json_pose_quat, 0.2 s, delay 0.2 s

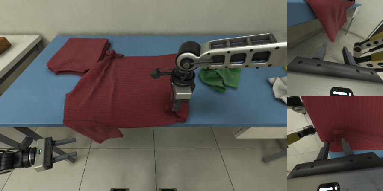R 419 -119 863, 0 0 -100, 100 0 0, 40. L 302 298 709, 36 -88 -31, -93 -38 -1, 50. Base. Head 0 50. Camera 117 0 1269, 64 0 -77, 0 -100 0
{"right": {"position": [0.419, -0.119, 0.863], "rotation": [0.000, 0.708, 0.706, 0.000], "gripper": 0.040}, "left": {"position": [0.302, 0.298, 0.709], "rotation": [0.327, 0.670, -0.453, 0.489], "gripper": 0.050}, "base": [0.000, 0.000, 0.000], "head": [0.001, 0.872]}

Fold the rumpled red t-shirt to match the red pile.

{"right": {"position": [0.421, -0.112, 0.839], "rotation": [0.001, 0.708, 0.707, 0.001]}, "left": {"position": [0.319, 0.260, 0.692], "rotation": [0.327, 0.670, -0.453, 0.488]}, "head": [0.001, 0.873]}
